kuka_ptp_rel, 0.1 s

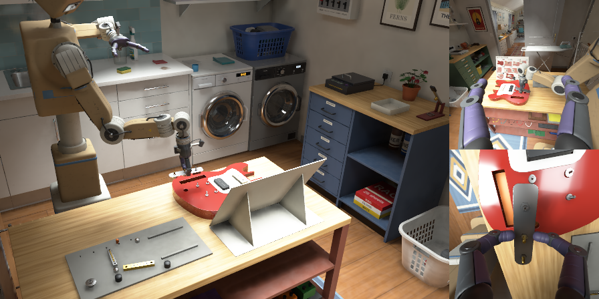R joints 18 6 20 84 1 -100 74, 401 -421 108, 6 -1 -100, -10 -99 0, 28, tips 0 -22 130, 0 22 130. L joints 83 34 -68 139 -33 -21 -165, 295 -59 544, 21 -95 -21, -98 -21 0, 126, tips 0 75 146, 0 -74 147. Torso joints 705. Base. Camera -127 -1806 979, 40 79 -46, 90 -44 3

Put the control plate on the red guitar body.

R: PTP_REL {A1 2.83, A2 0.01, A3 -2.02, A4 -6.07, A5 -0.57, A6 2.76, A7 -0.36}
R: GRIP(12.8)
L: PTP_REL {A1 0.03, A2 -0.01, A3 0.00, A4 0.08, A5 -0.02, A6 -0.07, A7 0.07}
